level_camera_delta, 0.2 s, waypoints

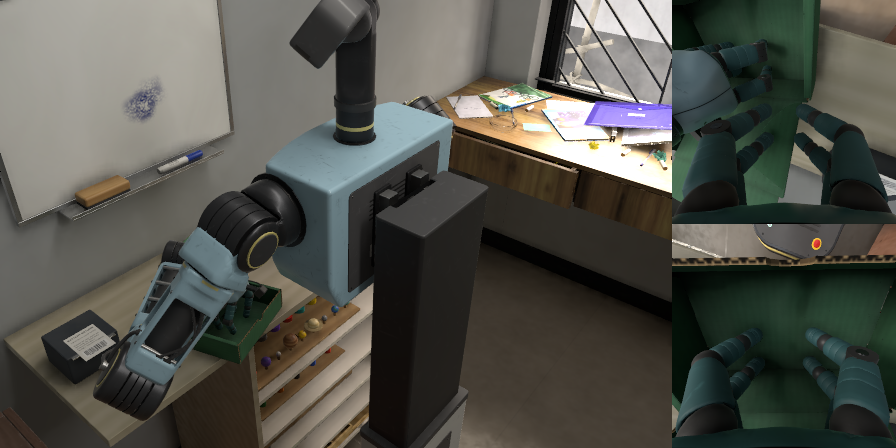R -247 997 1116, -4 100 2, -38 0 -92, 44, tips 19 -30 131, 19 30 131, -19 30 131, -19 -31 131. L -320 907 1050, -12 90 41, -48 31 -82, 24, tips 18 20 131, 19 -20 131, -19 -20 131, -19 20 131. Base. Camera 1865, 0 55 84, 100 0 0

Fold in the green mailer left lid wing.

R501508501501500500506t499500500i500506502m500500500r500500500 L521497482498506496500i500500500m500497501r500500500
